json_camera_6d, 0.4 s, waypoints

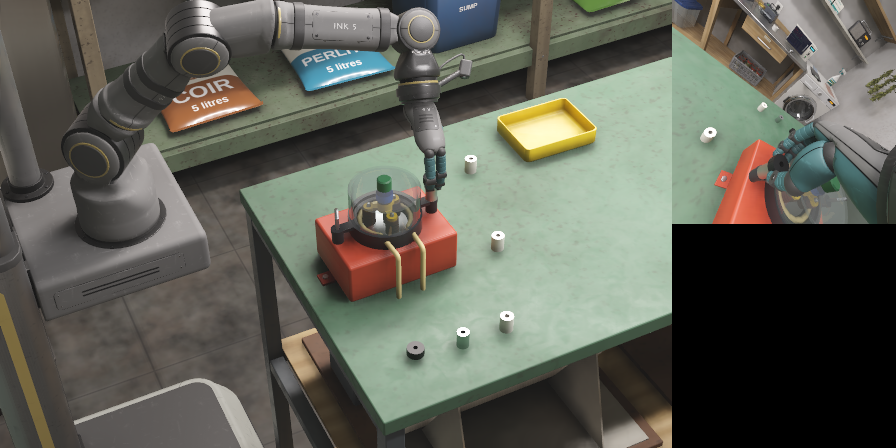R 143 -70 1672, 4 76 65, 8 65 -76, 17, tips 12 25 104, 20 54 106, 5 55 105. Base. Camera 1173, -5 -76 -65
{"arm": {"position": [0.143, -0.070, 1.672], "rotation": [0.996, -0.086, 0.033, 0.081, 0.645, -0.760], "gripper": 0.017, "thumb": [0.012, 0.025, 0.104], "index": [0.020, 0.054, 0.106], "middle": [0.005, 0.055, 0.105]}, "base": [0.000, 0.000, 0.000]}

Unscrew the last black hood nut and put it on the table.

{"arm": {"position": [0.143, -0.070, 1.672], "rotation": [0.844, -0.376, 0.382, 0.534, 0.531, -0.658], "gripper": 0.003, "thumb": [0.015, 0.044, 0.097], "index": [0.018, 0.042, 0.102], "middle": [0.005, 0.047, 0.102]}, "base": [0.000, 0.000, 0.000]}
